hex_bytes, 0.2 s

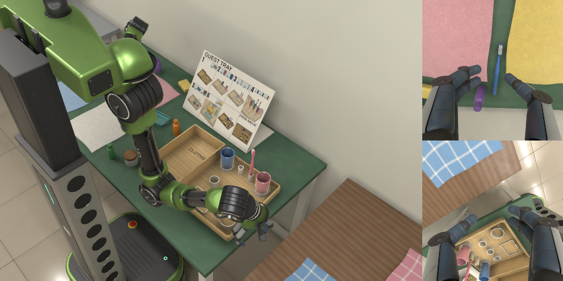R 131 1129 664, 1 100 0, -94 0 -33, 54, tips 0 -36 146, 12 35 146, -12 35 146. L -378 1206 1722, 0 100 0, -66 0 75, 40, tips 0 29 146, 12 -28 146, -12 -28 146. Base. Camera 1312, 0 72 69, 100 0 0

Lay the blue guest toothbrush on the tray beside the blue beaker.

8077F88068008008009268008008008008008008008008008027FF883800800800AF6800800800800800800800800800800800800
